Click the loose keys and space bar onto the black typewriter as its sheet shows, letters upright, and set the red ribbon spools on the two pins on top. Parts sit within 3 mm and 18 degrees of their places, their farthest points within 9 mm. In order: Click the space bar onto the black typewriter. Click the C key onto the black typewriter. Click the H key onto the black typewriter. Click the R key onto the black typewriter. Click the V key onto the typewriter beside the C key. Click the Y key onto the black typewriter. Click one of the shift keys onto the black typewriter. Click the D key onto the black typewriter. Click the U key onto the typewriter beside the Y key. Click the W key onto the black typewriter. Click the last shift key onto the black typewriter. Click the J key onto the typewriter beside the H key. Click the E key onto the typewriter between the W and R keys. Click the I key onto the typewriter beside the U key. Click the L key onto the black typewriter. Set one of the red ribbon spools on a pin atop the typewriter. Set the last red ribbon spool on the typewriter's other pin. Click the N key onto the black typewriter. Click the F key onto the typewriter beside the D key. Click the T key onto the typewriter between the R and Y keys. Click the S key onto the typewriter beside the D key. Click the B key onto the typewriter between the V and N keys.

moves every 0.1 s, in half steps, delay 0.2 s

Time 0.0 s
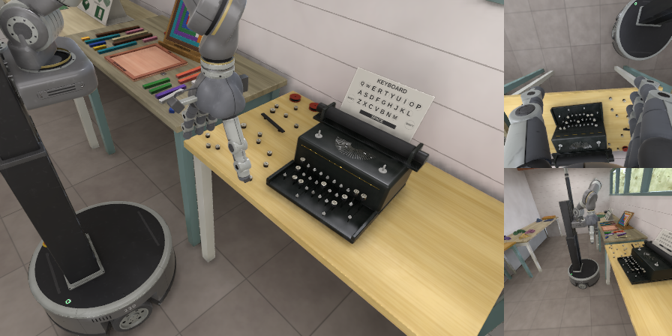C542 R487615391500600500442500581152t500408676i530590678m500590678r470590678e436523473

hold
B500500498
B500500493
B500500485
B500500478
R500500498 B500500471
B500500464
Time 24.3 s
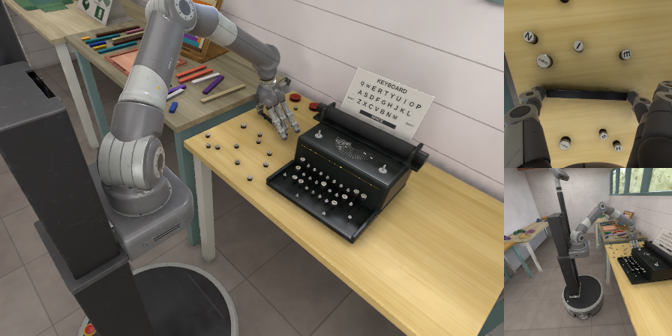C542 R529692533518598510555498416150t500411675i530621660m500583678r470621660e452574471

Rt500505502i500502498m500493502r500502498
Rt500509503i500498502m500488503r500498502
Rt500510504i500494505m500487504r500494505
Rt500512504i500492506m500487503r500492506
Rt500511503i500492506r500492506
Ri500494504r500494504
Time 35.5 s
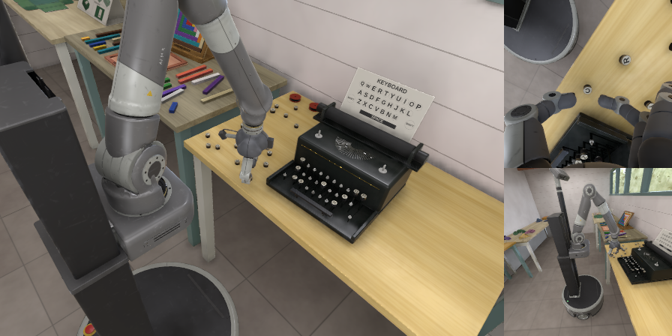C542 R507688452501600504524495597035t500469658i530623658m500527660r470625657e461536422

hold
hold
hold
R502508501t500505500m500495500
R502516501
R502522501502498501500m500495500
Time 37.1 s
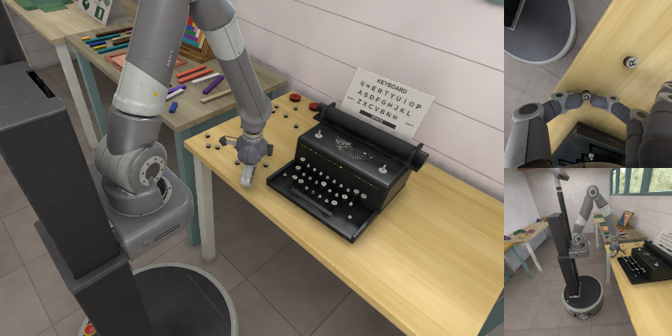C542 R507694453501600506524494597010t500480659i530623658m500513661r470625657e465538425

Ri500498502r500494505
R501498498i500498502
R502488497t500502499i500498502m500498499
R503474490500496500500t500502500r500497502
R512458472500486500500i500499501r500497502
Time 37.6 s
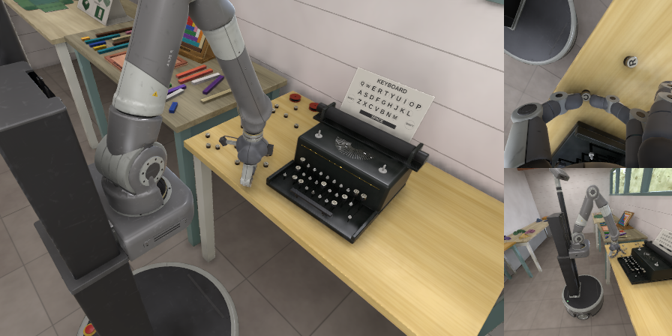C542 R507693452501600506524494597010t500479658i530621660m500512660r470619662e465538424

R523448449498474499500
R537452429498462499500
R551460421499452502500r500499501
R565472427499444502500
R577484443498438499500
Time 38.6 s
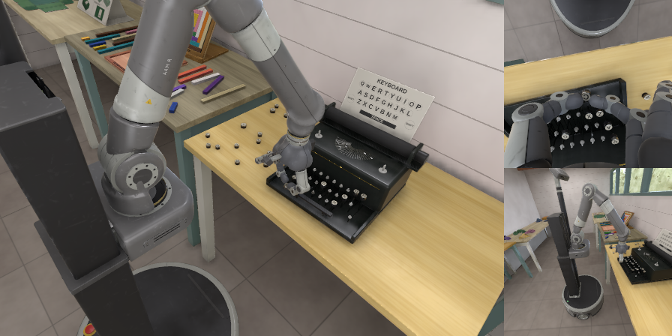C542 R537678430496600504446495584009t500480658i530620661m500512660r470615664e472536410

R543504518501480498500
R525502510501488498500
R514502504501494498500
R506502501
hold
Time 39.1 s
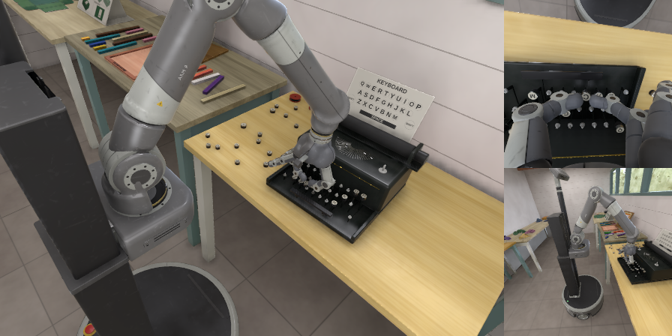C542 R549679433495600504428494569009t500480658i530620661m500512660r470615664e483542414

hold
hold
hold
R500504504498494499500
R502506508498488499500
R502508508500488500500
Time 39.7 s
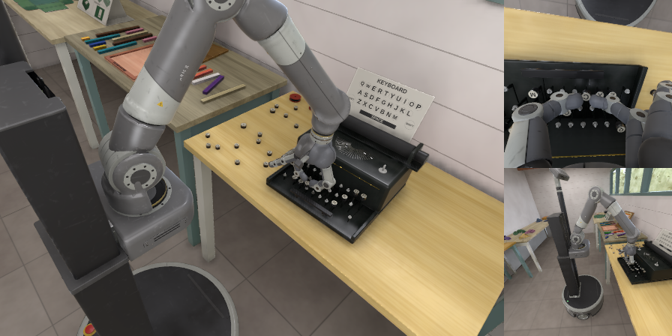C542 R550680434496600504427495568009t500480658i530620661m500512660r470615664e484542414

R502508504500492500500
R502510501500496500500
R499510502
hold
hold
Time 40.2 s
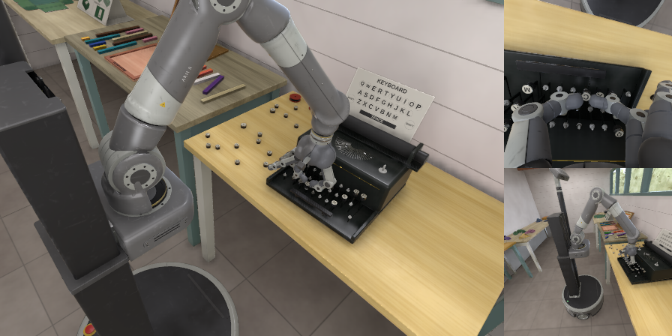C542 R551682435496600503422495563009t500480658i530620661m500512660r470615664e486543415

hold
R500502500m500499500
Rt500501500m500499500
R500498500t500498500m500502500
R500494500t500497500m500503500
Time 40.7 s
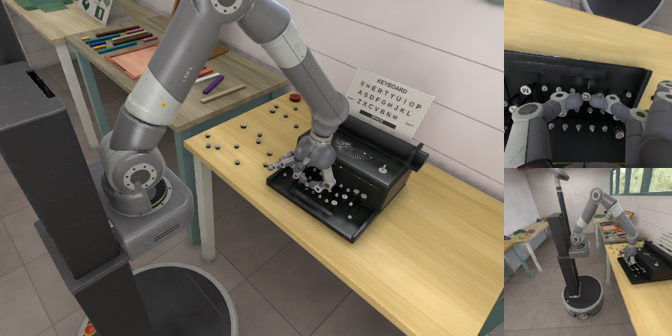C542 R550683435496600503422495563009t500480658i530620661m500513660r470615664e486543415

Rm500504500r500501500
Rt500501500i500502498m500504500r500504497
Ri500503497r500506495
Ri500504496r500505496
Rt500506500i500505495m500496500r500508493
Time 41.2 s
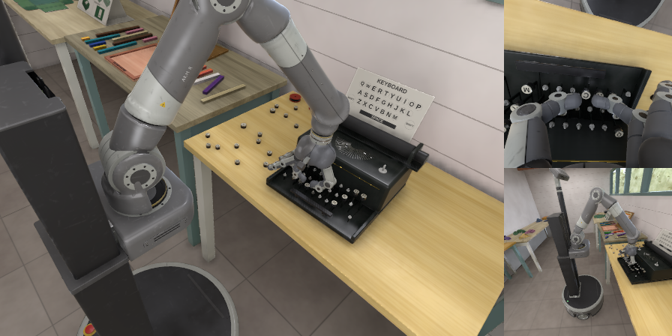C542 R550682435496600503422495563015t500478658i530620661m500517660r470618663e486543415

R501500498500504500500m500495500
R499500497500508500500t500505500m500495500
R499500497502510501500t500504500m500495500r500503497
R499500497502510501500t500504500m500495500
R501506498500506500500t500504500m500495500
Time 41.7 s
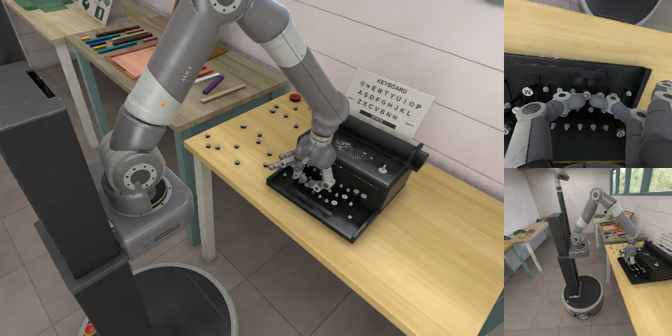C542 R550682435496600504426494567004t500485658i530619662m500512660r470622659e486543414

R500512500t500504499m500496500
R499514502t500502500m500499500
R498516503t500500499i500504497m500498499r500502498
Ri500502498r500500499
R496512502i500501499r500499500
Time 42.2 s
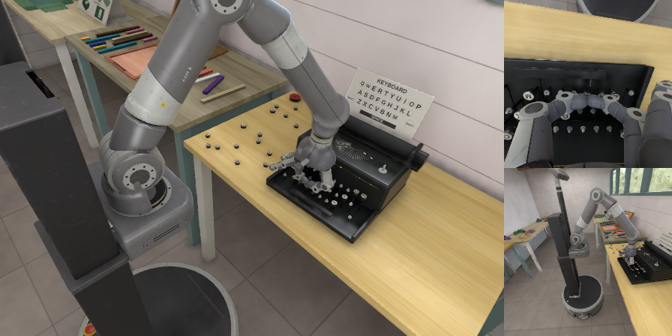C542 R551683434496600504428495569000t500488657i530619662m500508660r470621660e486543415

R497504501
R499494502t500501501i500496503r500502498
R499494502
Ri500496503
hold
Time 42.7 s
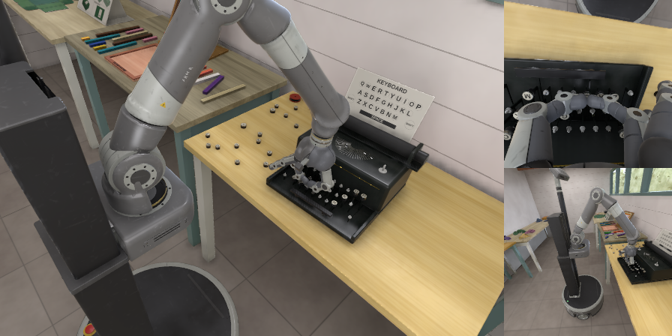C542 R551682434496600504428494569000t500487657i530619662m500508660r470615665e486543415

Ri500498501
R497498501i500499501
R491490504t500497500i500502499m500504500r500508493
R479482513t500488502i500506495m500513501r500509493
R454482531500498500500t500484502i500508493m500519501
R428488548501494498500t500486501m500516500r500507494
R414492566501492498500t500491500
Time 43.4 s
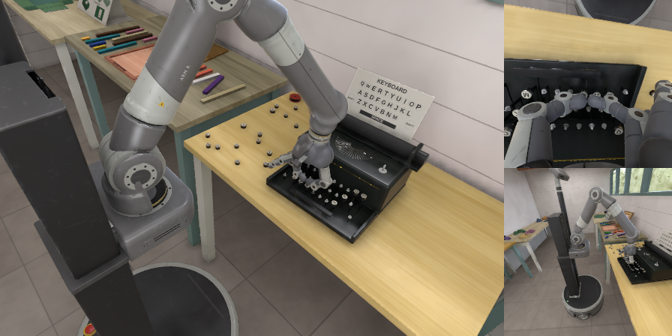C542 R547680437496600504427494569010t500481658i530619662m500515660r470618663e481541414

R407496578503492499500r500504496
R413500591503492499500t500498499
R421502600503492499500r500504496
R439504610503492499500r500503497e476506542
R455506617504492498500
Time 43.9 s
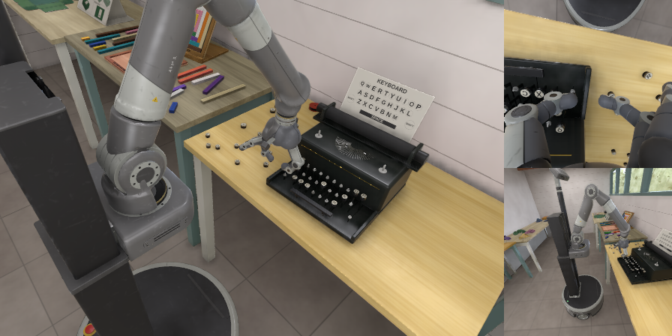C542 R523679458498600505423495563034t500470658i530624657m500528660r470621660e469537418

R471510622504492498500
R484516620503492499500r500503497
R494522607503492499500
R499524590504494498500
R502526564r500503497
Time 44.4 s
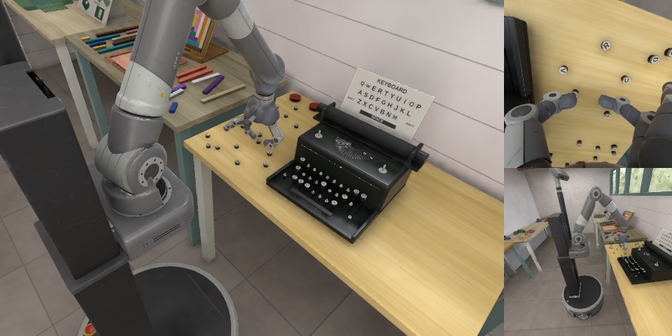C542 R514681487499600507418495558035t500470658i530624657m500528660r470620661e468542431

R504526541503498499500
R502520520r500503497
R501512505r500506494
hold
hold
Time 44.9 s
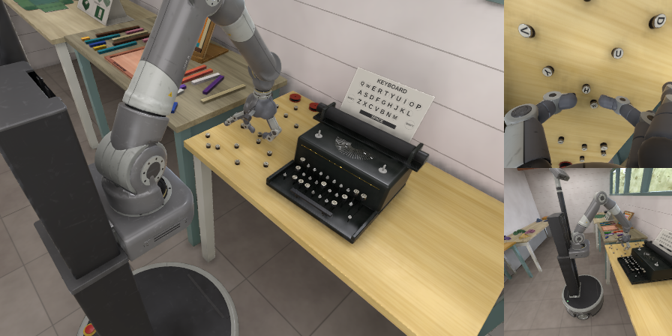C542 R514688503499600508417495555035t500470658i530624657m500528660r470618663e472550442

R502500501
hold
hold
hold
R498506499t500505500m500495500
R498514499
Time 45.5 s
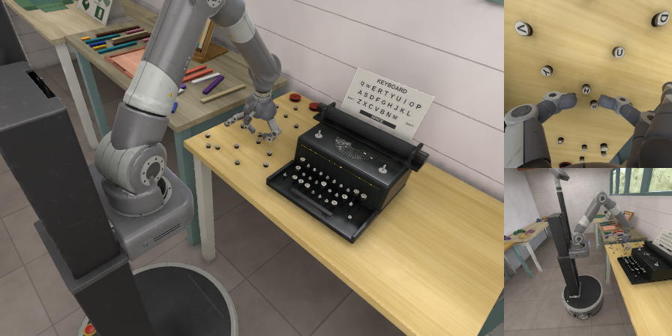C542 R514688503499600508417495555035t500470658i530624657m500528660r470619662e472550442

R500520500500498500500m500495500
R501522498t500503500m500495500
R501518498t500503500m500495500
R500510500t500503500m500495500
R500504500t500504500m500495500
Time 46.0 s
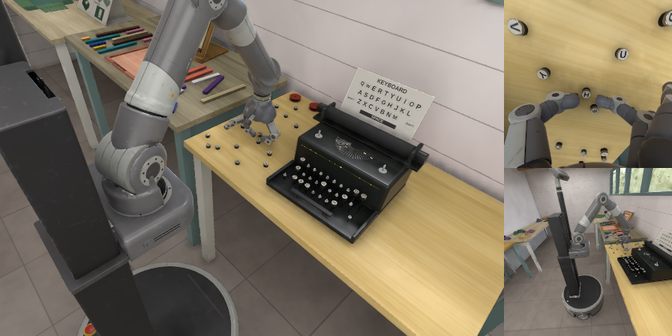C542 R514693503499600508416495554023t500475658i530624657m500521660r470619662e474552444

Rt500504500m500495500
Rt500504500m500495500
Rt500504500m500495500
Rt500504499m500495500
Rt500505499m500499500
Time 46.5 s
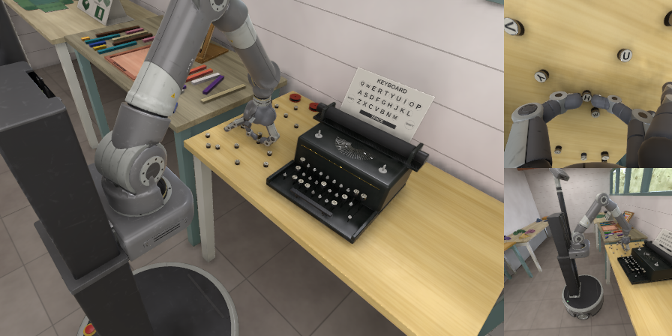C542 R514694503499600508416495554011t500479658i530624657m500514660r470619662e474552444

Rt500501499i500498502m500498499r500505496
Ri500495504m500498498r500503497
R500498500i500494505r500501499
R499488497t500500499i500494505
R502472489
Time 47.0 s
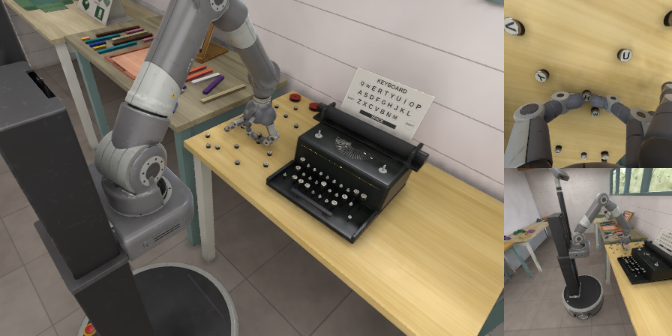C542 R514694503499600508416495554009t500481658i530623659m500513661r470620661e474552444

R505452468
R509438445
R515432423i500498501r500502498e474450434
R518432409
R523438400
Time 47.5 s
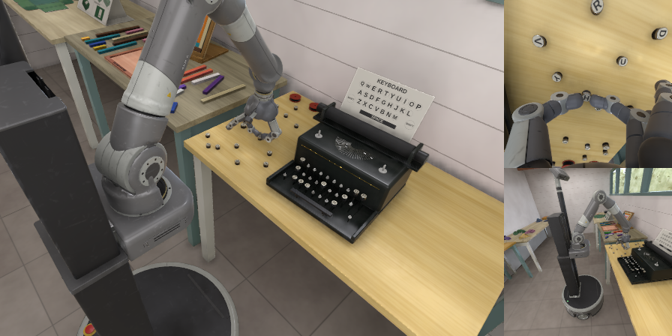C542 R516682494500600509416495554009t500480658i530617663m500513660r470617663e469543432

R531446395
R539458393499502502500
R549468395
R561480399
R569492404
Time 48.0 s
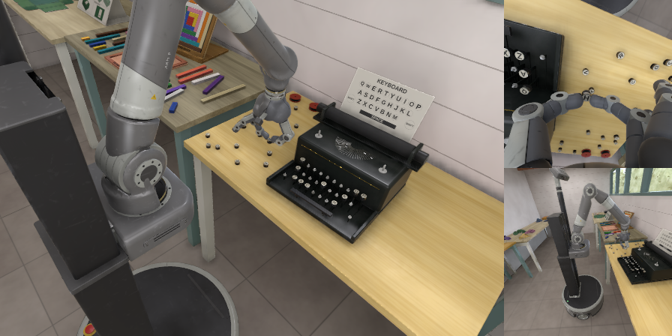C542 R523668469500600510416495554009t500480658i530615664m500513660r470615665e465535416

R580502410
R588510417
R594516425
R595520435e560528507
R585522445e558530508
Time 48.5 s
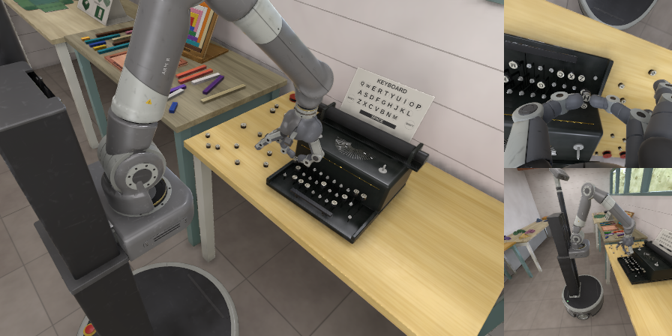C542 R545667441499600509416494555009t500480658i530615664m500513660r470615665e475537409

R571524458
R552526470499502497500
R536526482
R518518492
R505512499
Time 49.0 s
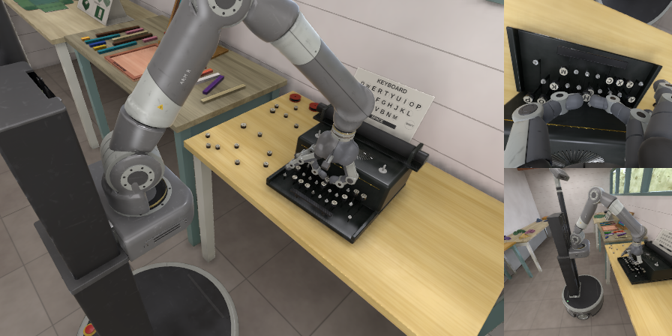C542 R564673429499600509417494555009t500480658i530615664m500513660r470615665e488543410

hold
hold
R500500500
hold
hold
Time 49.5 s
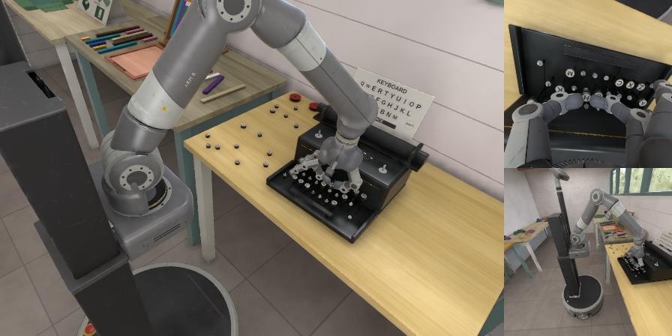C542 R566676428500600509417495555009t500480658i530615664m500513660r470615665e490545410

R499504502
R501508503
R502510504
R502510504
R500510500
R500508500
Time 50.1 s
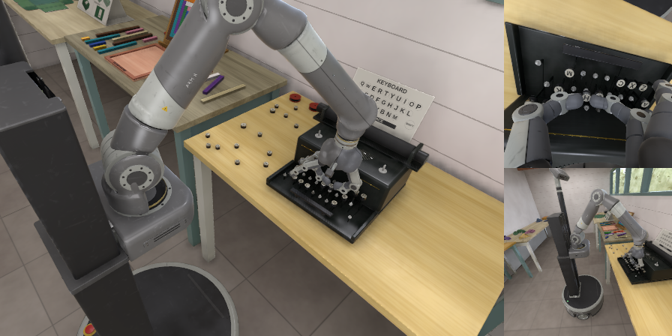C542 R567678429500600509417495555009t500480658i530615664m500513660r470615665e492546411

R500506500
hold
hold
R500498500
hold
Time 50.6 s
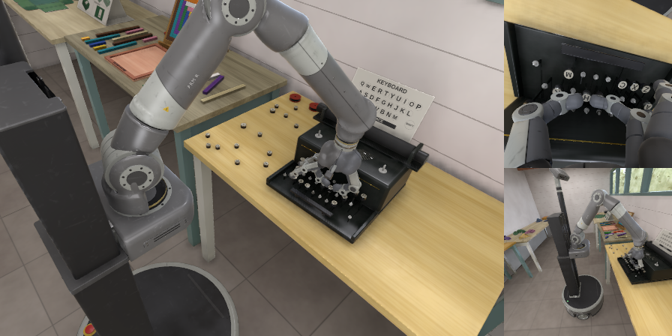C542 R567679429500600509417495555009t500480658i530615664m500513660r470615665e492547411

hold
R500500500r500503498
R500502500t500501500m500499500r500501500
R500498500t500498500m500502500
R500494500t500497500m500503500
R500494500t500498500i500501499m500505500r500501499
Rt500501500i500505496r500506495
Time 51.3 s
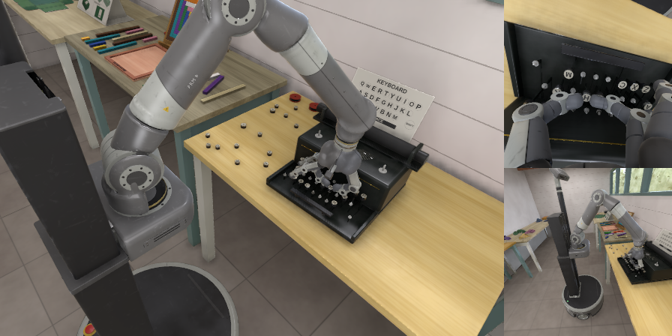C542 R567679429500600509417495555010t500480658i530615664m500513660r470615665e492546411

Ri500507495
Rr500509492
Rt500505500i500506496m500496500r500508493
R500500500498498503500t500506500m500495500
R500500500496498507500m500495500
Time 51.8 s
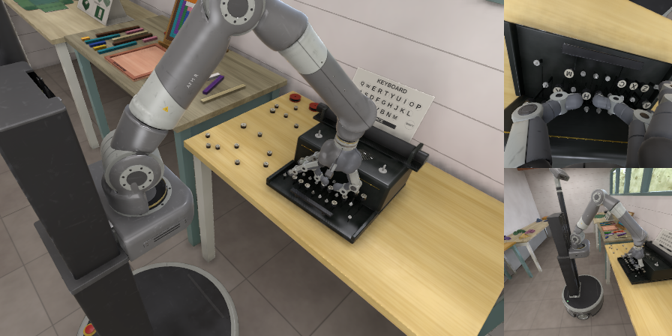C542 R567678429500600509417495555015t500480658i530622659m500518660r470618663e492546411

R503500499495498509500t500504500m500495500
R501502498495498509500t500504500m500495500
R500506500497498505500t500504500m500495500
R499510502t500504500m500496500r500503497
R500514500t500501500m500499500
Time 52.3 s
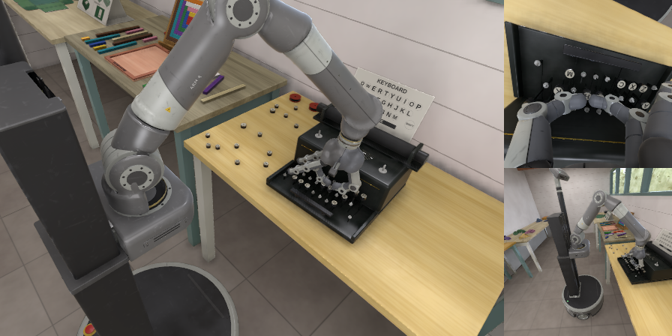C542 R567679429493600505416492554000t500486658i530623659m500510660r470622660e495549413

R497516501t500500499i500500499m500498499r500502498
R496516502i500499501r500500499
R496512502i500498501r500500499
R497504501r500500499
R497496501i500499500
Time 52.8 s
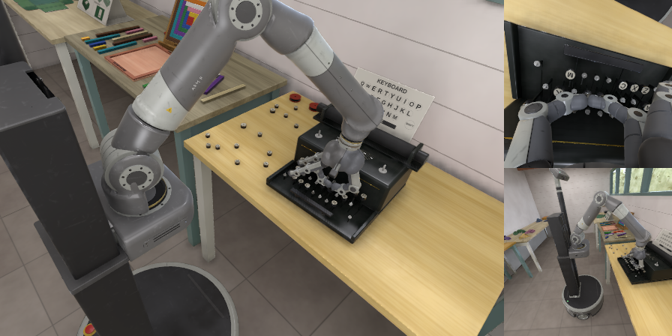C542 R567680429494600505416492554000t500488656i530620661m500508659r470619662e496549413

R497494501t500501501i500496503r500504497
hold
hold
Rr500502498
R500498500
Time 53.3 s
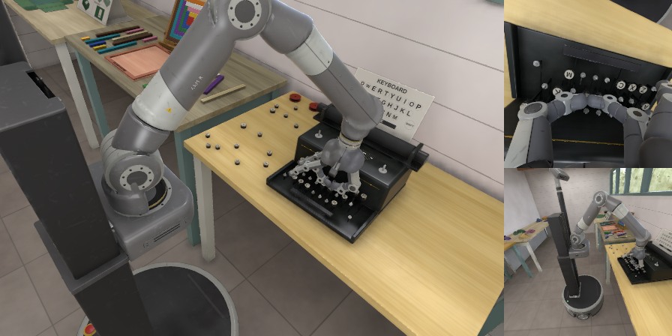C542 R567679429493600505416491554000t500487657i530617663m500508660r470617663e495549412

R496486502500498500500t500496500i500502499m500504500r500502499
R486474508497496501500t500488502i500506495m500513500r500504496
R457472526496492500500t500483501i500508493m500518500r500505496
R427478546494486499500i500507494m500516500r500504496
R404492558493480500500r500505496e439470522
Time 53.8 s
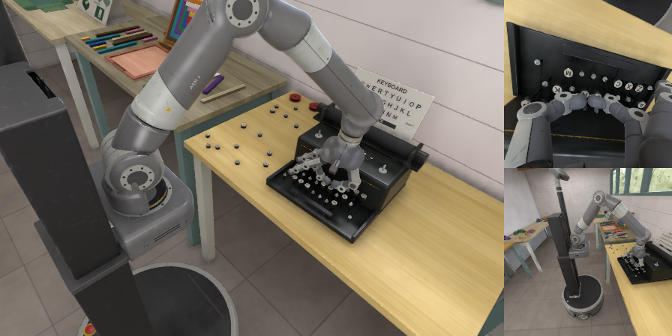C542 R564675430493600504415492552010t500481658i530619662m500515660r470620661e490546413

R393504565490478501500r500504496
R389512568490476501500t500498499r500503497
R389514568490476501500
R388518567489476503500
R388520569489476503500
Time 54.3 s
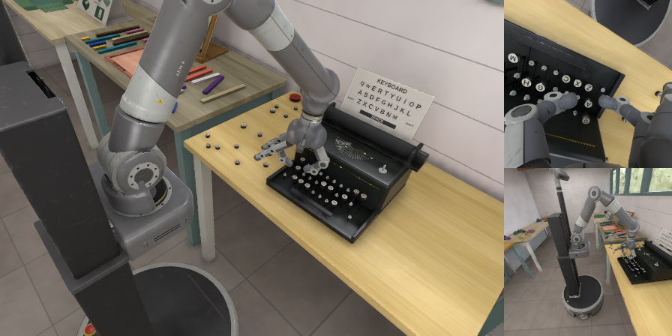C542 R537675447494600495406496534034t500470658i530625657m500528660r470624657e474539419

R392522567491476504500
R394524563491478504500
R405526556491480504500
R422528547494484503500e482512543
R444528532496488502500e488514537
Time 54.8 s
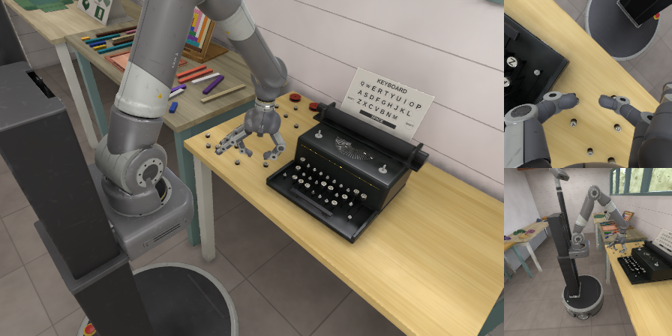C542 R507681465494598483401496513035t500470657i530625657m500528660r470625657e466540428

R465528521498492503500
R482522511
R494514503
R497506501
hold
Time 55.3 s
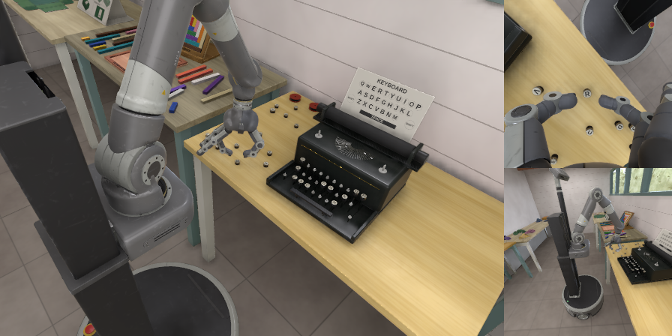C542 R495688471494598479400495505035t500470657i530625657m500528660r470625657e465543435

hold
hold
hold
R500506500t500506500m500495500
R500514500
R500520500m500495500
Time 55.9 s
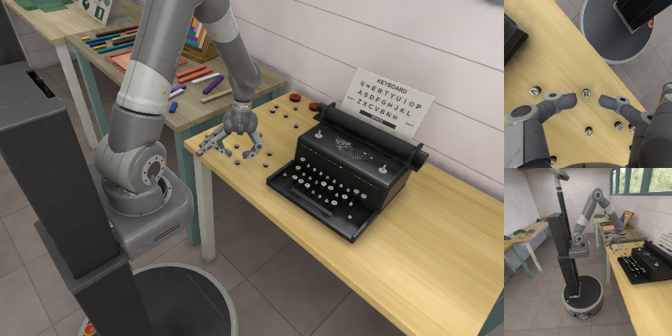C542 R495689472494598480400495505033t500471657i530625657m500527660r470625657e465543435

R500522500m500495500
R500518500t500502500m500495500
R502510501t500502500m500495500
R500504500t500503500m500495500
Rt500504500m500495500
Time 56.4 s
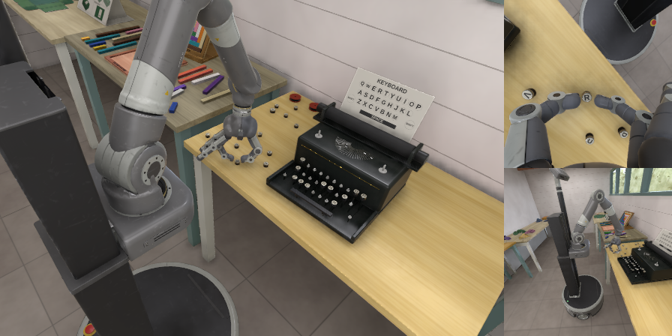C542 R495694472494598480400495505020t500476658i530625657m500519660r470625657e467546438

Rt500504500m500495500
Rt500504500m500495500
Rt500504500m500495500
Rt500504500m500495500
Rt500500499i500498502m500498499r500498502
